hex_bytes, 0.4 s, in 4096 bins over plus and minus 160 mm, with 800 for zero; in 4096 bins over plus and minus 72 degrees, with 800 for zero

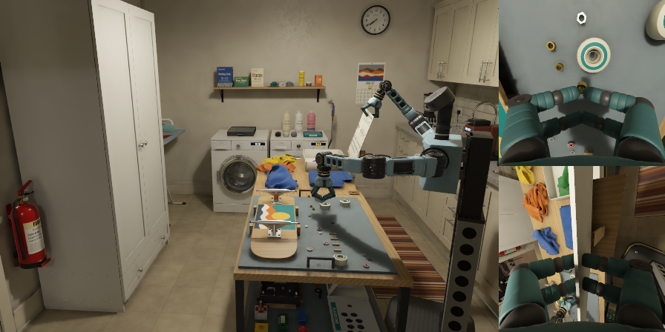R 726 327 2299, -43 90 8, 89 44 -16, 0, tips 19 -7 107, 19 5 107, -19 6 108, -19 -7 108. L 362 664 1742, 0 100 0, 99 0 -11, 2, tips 19 9 109, 19 -10 110, -19 -6 107, -19 6 107. Base. Camera 738, 0 26 96, 100 1 0

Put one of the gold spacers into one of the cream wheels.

805802801800800800FFF8008008008008008008008008008008008008F98617B980080C867FFF80080C80D8008057F4800800800800800800800800800
